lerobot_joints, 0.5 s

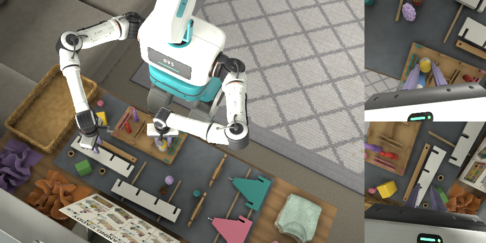R joints 113 21 -120 79 -64 75 122, 533 -129 128, 0 0 -100, 96 29 0, 34. L joints 102 31 -107 119 -87 75 -62, 360 92 70, 0 -1 -100, 53 -85 1, 38. Torso joints 290. Base. Camera 904 443 1583, -40 -20 -89, -49 87 3
{"right_j1.pos": 112.8, "right_j2.pos": 20.9, "right_j3.pos": -120.3, "right_j4.pos": 78.9, "right_j5.pos": -64.2, "right_j6.pos": 74.5, "right_j7.pos": 121.7, "right_grip.pos": 27, "left_j1.pos": 101.7, "left_j2.pos": 30.6, "left_j3.pos": -107.4, "left_j4.pos": 119.2, "left_j5.pos": -86.8, "left_j6.pos": 74.8, "left_j7.pos": -61.5, "left_grip.pos": 30, "t1.pos": 289.6, "forward.pos": 0.0, "left.pos": 0.0, "turn_left.pos": 0.0}

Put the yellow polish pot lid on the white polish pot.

{"right_j1.pos": 112.7, "right_j2.pos": 20.7, "right_j3.pos": -120.2, "right_j4.pos": 78.5, "right_j5.pos": -64.1, "right_j6.pos": 74.6, "right_j7.pos": 121.5, "right_grip.pos": 27, "left_j1.pos": 100.4, "left_j2.pos": 30.4, "left_j3.pos": -108.3, "left_j4.pos": 118.8, "left_j5.pos": -88.4, "left_j6.pos": 73.9, "left_j7.pos": -61.3, "left_grip.pos": 21, "t1.pos": 289.1, "forward.pos": -0.1, "left.pos": 0.0, "turn_left.pos": 0.0}
